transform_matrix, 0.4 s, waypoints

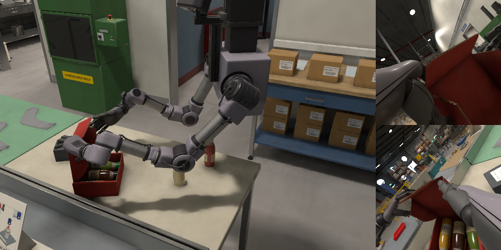R 587 -80 240, -5 98 -21, 98 1 -17, 29, tips 55 104 74, 30 144 96, 5 153 103, -20 141 102, -44 122 85. L 721 100 236, 51 -46 -73, -53 50 -69, 68, tips 14 -5 124, 24 -88 125, 5 -88 125, -14 -87 122, -36 -87 109. Base. Camera 353 1240 966, -9 -87 -49, -99 11 -1
right matrix: 0.168 0.985 -0.045 0.587 0.216 0.008 0.976 -0.080 0.962 -0.173 -0.211 0.240; gripper: 0.029; thumb: 0.055 0.104 0.074; index: 0.030 0.144 0.096; middle: 0.005 0.153 0.103; ring: -0.020 0.141 0.102; little: -0.044 0.122 0.085
left matrix: -0.681 -0.528 0.507 0.721 -0.732 0.498 -0.465 0.100 -0.007 -0.688 -0.726 0.236; gripper: 0.068; thumb: 0.014 -0.005 0.124; index: 0.024 -0.088 0.125; middle: 0.005 -0.088 0.125; ring: -0.014 -0.087 0.122; little: -0.036 -0.087 0.109
base: 0.000 0.000 0.000

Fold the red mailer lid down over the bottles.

right matrix: 0.152 0.983 -0.099 0.584 0.249 0.059 0.967 -0.080 0.957 -0.172 -0.236 0.239; gripper: 0.028; thumb: 0.055 0.104 0.075; index: 0.030 0.143 0.098; middle: 0.005 0.154 0.101; ring: -0.020 0.144 0.098; little: -0.045 0.122 0.085
left matrix: -0.717 -0.519 0.466 0.718 -0.698 0.534 -0.478 0.095 0.000 -0.667 -0.745 0.236; gripper: 0.053; thumb: 0.018 -0.010 0.124; little: -0.037 -0.088 0.109
